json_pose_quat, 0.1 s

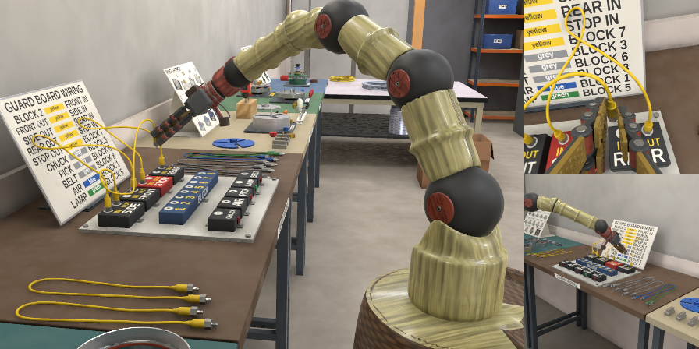R 494 -745 1009, 73 -25 -63, -39 -91 -9, 13. Base. Camera 573 812 1322, -22 -94 -27, -97 22 1
{"arm": {"position": [0.494, -0.745, 1.009], "rotation": [0.046, 0.880, -0.202, 0.428], "gripper": 0.013}, "base": [0.000, 0.000, 0.000]}

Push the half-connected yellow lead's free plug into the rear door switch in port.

{"arm": {"position": [0.495, -0.753, 0.968], "rotation": [0.068, 0.871, -0.198, 0.444], "gripper": 0.000}}
